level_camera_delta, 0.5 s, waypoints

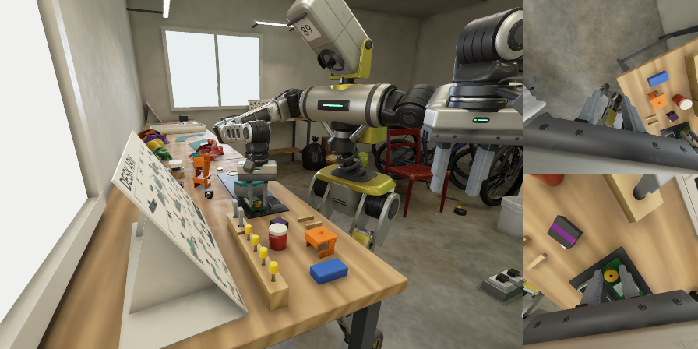R -14 309 664, 0 100 0, -100 0 0, 29. L 309 143 360, 0 100 0, -95 0 31, 38. Base. Camera 352, 0 32 95, 100 1 0

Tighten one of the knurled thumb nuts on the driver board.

R505500503499379501500 L500500500500501500500 B500500500
